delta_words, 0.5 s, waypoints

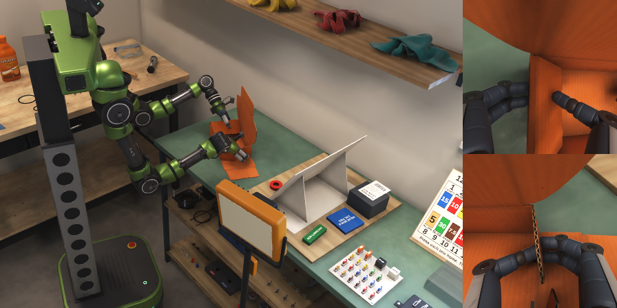R 127 1302 1770, 66 70 25, 35 0 -93, 0, tips 0 -7 127, 12 7 130, -12 8 129. L 50 1269 1969, 47 88 -2, 19 -12 -97, 31, tips 0 25 130, 12 -23 130, -12 -23 130. Base. Camera 1315, 3 59 81, 100 -5 0

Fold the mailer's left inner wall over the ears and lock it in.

R down 12 tipaway 1 tipright 2t500513491i500489494m500488494 L right 2 down 39 away 5 tipaway 6 ccw 4 tipleft 4 close 31t500482490i500514493m500514494 B500500500
